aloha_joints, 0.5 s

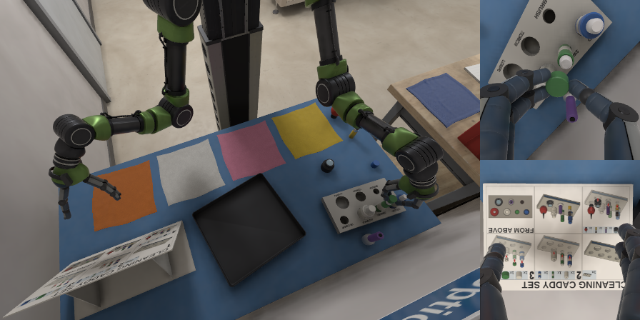R joints 64 12 117 9 -76 -145, 390 -656 1057, 55 0 -83, -8 100 -5, 126, tips 0 -75 146, 12 74 147, -12 74 147. L joints 1 34 75 -17 -74 -154, 720 259 980, -1 -1 -100, 89 46 -2, 19, tips 0 17 145, 12 -19 146, -12 -18 146. Torso joints 675. Base. Camera 765 -294 1738, -44 15 -88, 37 93 -3
[0.016, 0.598, 1.309, -0.289, -1.288, -2.689, 0.15, 0.000, 0.017, 0.145, 0.012, -0.019, 0.146, -0.012, -0.018, 0.146, 1.118, 0.206, 2.035, 0.153, -1.331, -2.525, 1.00, 0.000, -0.075, 0.146, 0.012, 0.074, 0.147, -0.012, 0.074, 0.147, 0.675, 0.000, 0.000, 0.000]

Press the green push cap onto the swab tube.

[0.043, 0.600, 1.256, -0.284, -1.236, -2.692, 0.03, 0.000, 0.011, 0.143, 0.012, -0.015, 0.145, -0.012, -0.012, 0.144, 1.118, 0.206, 2.035, 0.153, -1.331, -2.525, 1.00, 0.000, -0.075, 0.146, 0.012, 0.074, 0.147, -0.012, 0.074, 0.147, 0.675, 0.000, 0.000, 0.000]
